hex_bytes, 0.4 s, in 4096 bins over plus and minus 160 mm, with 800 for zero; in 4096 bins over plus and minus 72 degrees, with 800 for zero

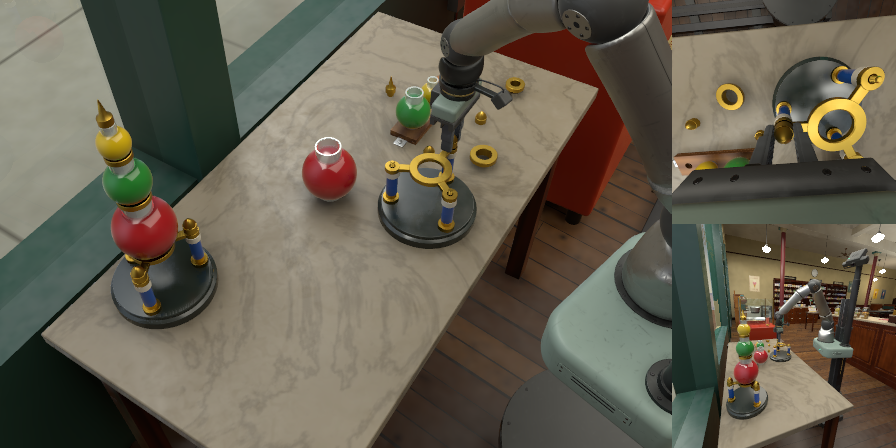R 193 948 990, 0 100 0, -55 0 -84, 24. Base. Camera 1085, -2 77 64, 100 3 0

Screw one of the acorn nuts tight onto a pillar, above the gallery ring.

8037FA8008007FF7EBB04800800800
